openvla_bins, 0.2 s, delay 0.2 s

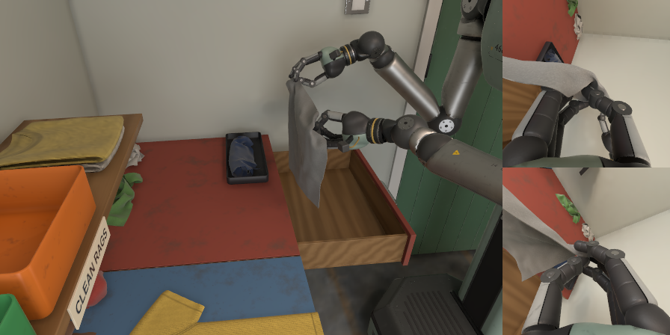R 135 -272 1115, -92 37 15, -38 -92 -7, 0, tips 0 -5 145, 23 -8 142, 0 9 149, -23 -2 144. L 168 -100 958, -77 -10 64, -22 -89 -40, 0, tips 0 2 142, 23 1 143, 0 -12 148, -23 1 143. Base. Camera 1511, -3 -84 -54

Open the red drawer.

136 139 142 147 125 119 0 128 128 128 128 128 128 128 128 128 128 128 128 133 134 133 118 139 122 0 128 128 128 128 128 128 128 128 128 128 128 128 128 128 128
